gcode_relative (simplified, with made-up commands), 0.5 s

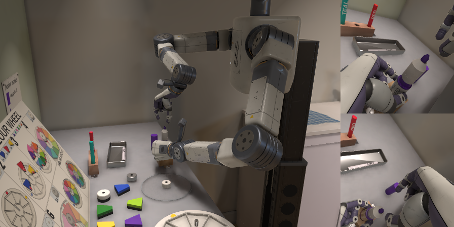R 414 -9 196, 1 0 -100, 68 -73 0, 29, tips 14 16 124, 15 77 125, 7 44 74, -10 40 66, -21 39 60. L 407 11 76, -13 -89 -44, -99 15 0, 12, tips 15 -29 124, 15 -67 125, 7 -45 63, -11 -43 56, -22 -42 51. Camera 386 1118 568, 0 -95 -30, -100 0 0

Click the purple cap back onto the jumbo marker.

T1 G91 G1 X36.4 Y-91.3 Z-26.9 A0.0 B0.0 C0.0 S29.1
T2 G91 G1 X0.0 Y0.0 Z0.0 A0.0 B0.0 C0.0 S0.0
